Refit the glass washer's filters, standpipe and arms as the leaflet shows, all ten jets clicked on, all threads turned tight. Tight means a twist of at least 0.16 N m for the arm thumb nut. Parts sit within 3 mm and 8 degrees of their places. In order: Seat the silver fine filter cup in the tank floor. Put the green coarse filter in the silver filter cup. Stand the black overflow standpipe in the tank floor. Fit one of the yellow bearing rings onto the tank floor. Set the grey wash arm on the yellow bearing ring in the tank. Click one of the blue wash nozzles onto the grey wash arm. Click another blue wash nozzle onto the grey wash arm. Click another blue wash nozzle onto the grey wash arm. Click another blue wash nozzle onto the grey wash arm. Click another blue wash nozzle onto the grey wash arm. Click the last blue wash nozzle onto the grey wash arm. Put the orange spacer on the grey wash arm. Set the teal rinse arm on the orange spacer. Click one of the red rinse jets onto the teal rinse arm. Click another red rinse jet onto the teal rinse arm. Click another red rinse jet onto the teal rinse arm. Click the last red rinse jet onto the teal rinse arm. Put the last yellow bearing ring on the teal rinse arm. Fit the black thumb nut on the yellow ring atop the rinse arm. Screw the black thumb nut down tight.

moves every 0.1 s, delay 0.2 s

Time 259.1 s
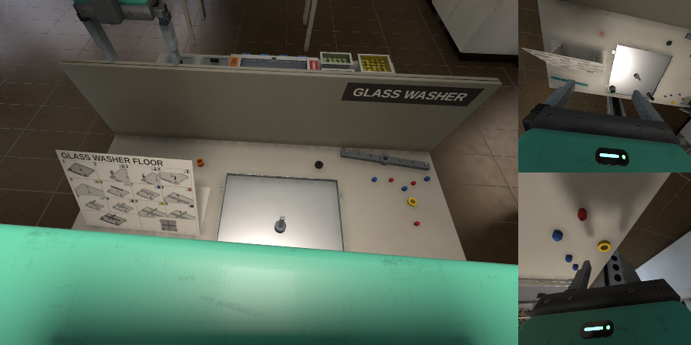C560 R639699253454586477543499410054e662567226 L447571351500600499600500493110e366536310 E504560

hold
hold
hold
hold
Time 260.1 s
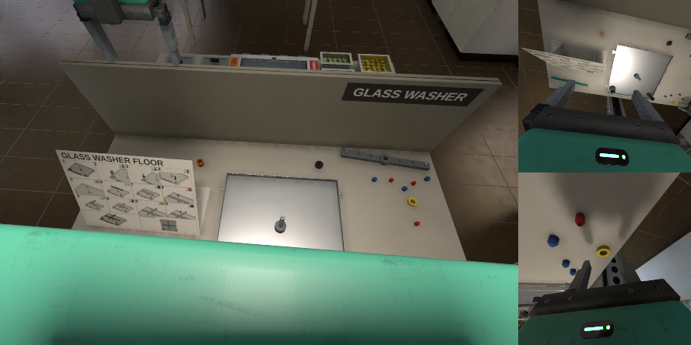C560 R638703252455586477544499410054e662571226 L447571351500600499600500493110e366536310 E504560

R491515496
R494508497
hold
hold
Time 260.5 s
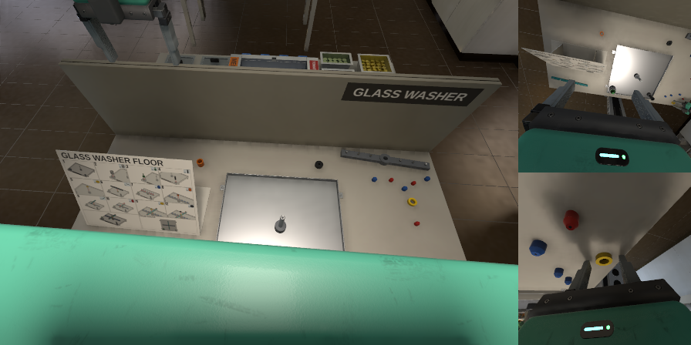C560 R633712250455586478544500410054e659579224 L447571351500600499600500493110e366536310 E504560

R499500499500500500460
R499500499500500501460
R499500499500500501460
R498500499501500500467
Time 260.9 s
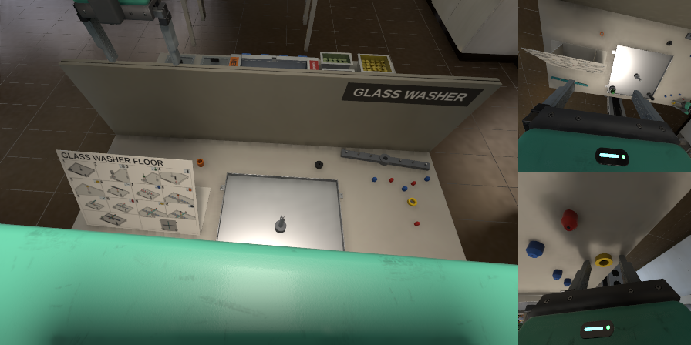C560 R633712250455586477544499410044e660580224 L447571351500600499600500493110e366536310 E504560

hold
R498500500500500500500
hold
hold
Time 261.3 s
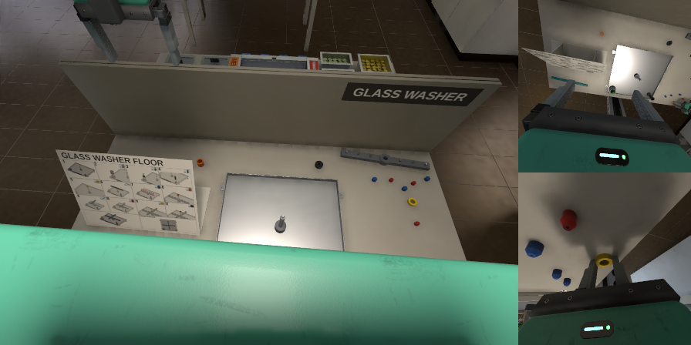C560 R633712250455586477544500410029e659580224 L447571351500600499600500493110e366536310 E504560

R499500499
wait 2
R499494499
R498488500
R491482506500498500500
R482479512500495500500
